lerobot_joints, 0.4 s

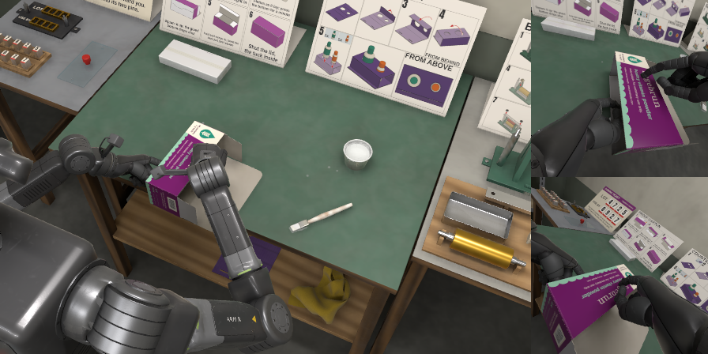R joints 32 26 -39 112 29 -71 25, 481 -61 885, 10 17 -98, 89 42 17, 0, tips 32 78 95, 29 110 121, 5 40 64, -10 38 59, -22 37 54. L joints 16 23 -30 108 39 -64 62, 431 29 828, -15 -74 -66, -95 -8 30, 0, tips 33 -78 94, 29 -110 121, 5 -40 64, -10 -38 59, -22 -37 54. Torso joints 311. Base. Camera -193 -522 1976, 54 24 -81, 42 -91 1
{"right_j1.pos": 32.1, "right_j2.pos": 26.0, "right_j3.pos": -39.1, "right_j4.pos": 111.8, "right_j5.pos": 29.1, "right_j6.pos": -70.7, "right_j7.pos": 25.5, "right_grip.pos": 0, "right_thumb_x.pos": 32.3, "right_thumb_y.pos": 78.0, "right_thumb_z.pos": 94.6, "right_index_x.pos": 29.0, "right_index_y.pos": 109.8, "right_index_z.pos": 121.3, "right_middle_x.pos": 5.4, "right_middle_y.pos": 40.4, "right_middle_z.pos": 64.2, "right_ring_x.pos": -9.9, "right_ring_y.pos": 37.5, "right_ring_z.pos": 58.7, "right_little_x.pos": -22.3, "right_little_y.pos": 37.1, "right_little_z.pos": 54.2, "left_j1.pos": 16.5, "left_j2.pos": 22.6, "left_j3.pos": -30.0, "left_j4.pos": 108.1, "left_j5.pos": 39.5, "left_j6.pos": -64.4, "left_j7.pos": 62.4, "left_grip.pos": 0, "left_thumb_x.pos": 32.8, "left_thumb_y.pos": -78.4, "left_thumb_z.pos": 94.2, "left_index_x.pos": 29.3, "left_index_y.pos": -110.3, "left_index_z.pos": 120.7, "left_middle_x.pos": 5.2, "left_middle_y.pos": -40.2, "left_middle_z.pos": 64.0, "left_ring_x.pos": -9.7, "left_ring_y.pos": -37.7, "left_ring_z.pos": 58.9, "left_little_x.pos": -22.0, "left_little_y.pos": -37.3, "left_little_z.pos": 54.5, "t1.pos": 311.0, "forward.pos": 0.0, "left.pos": 0.0, "turn_left.pos": 0.0}

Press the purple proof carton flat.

{"right_j1.pos": 32.3, "right_j2.pos": 25.9, "right_j3.pos": -39.4, "right_j4.pos": 111.2, "right_j5.pos": 29.3, "right_j6.pos": -71.4, "right_j7.pos": 25.4, "right_grip.pos": 0, "right_thumb_x.pos": 32.7, "right_thumb_y.pos": 78.1, "right_thumb_z.pos": 95.3, "right_index_x.pos": 27.6, "right_index_y.pos": 103.7, "right_index_z.pos": 123.3, "right_middle_x.pos": 5.4, "right_middle_y.pos": 40.4, "right_middle_z.pos": 64.1, "right_ring_x.pos": -9.8, "right_ring_y.pos": 37.9, "right_ring_z.pos": 59.1, "right_little_x.pos": -22.2, "right_little_y.pos": 37.1, "right_little_z.pos": 54.0, "left_j1.pos": 15.1, "left_j2.pos": 33.7, "left_j3.pos": -20.6, "left_j4.pos": 113.8, "left_j5.pos": 54.2, "left_j6.pos": -66.1, "left_j7.pos": 58.9, "left_grip.pos": 0, "left_thumb_x.pos": 33.4, "left_thumb_y.pos": -79.1, "left_thumb_z.pos": 94.0, "left_index_x.pos": 28.3, "left_index_y.pos": -110.3, "left_index_z.pos": 121.7, "left_middle_x.pos": 5.0, "left_middle_y.pos": -40.5, "left_middle_z.pos": 64.7, "left_ring_x.pos": -9.7, "left_ring_y.pos": -38.2, "left_ring_z.pos": 58.5, "left_little_x.pos": -21.7, "left_little_y.pos": -37.3, "left_little_z.pos": 54.0, "t1.pos": 310.9, "forward.pos": -0.1, "left.pos": 0.0, "turn_left.pos": 0.0}
